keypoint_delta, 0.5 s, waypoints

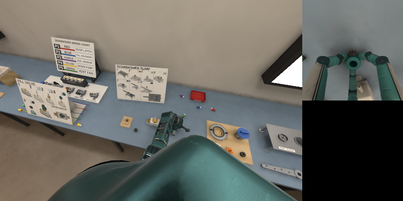R 165 875 361, 0 100 0, -94 0 -34, 34, tips 0 -24 152, 23 13 152, -23 13 152. Base. Head -49 54. Camera 1718, 0 81 58, 100 0 0

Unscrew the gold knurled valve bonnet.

R500483500513499505485499496t500492500i506504500m494504500 B500500500
